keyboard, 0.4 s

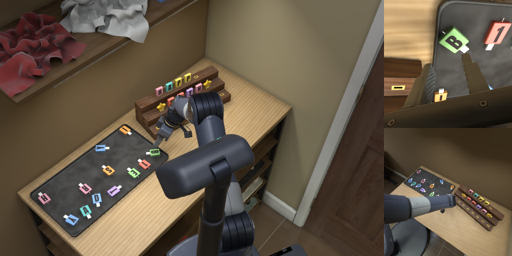R -85 1394 1178, -42 91 0, -27 -13 -95, 38. Base. Camera 1461, 3 74 67, 100 -4 0

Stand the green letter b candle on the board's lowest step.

> a16 f19 s16 i6 q21 l4
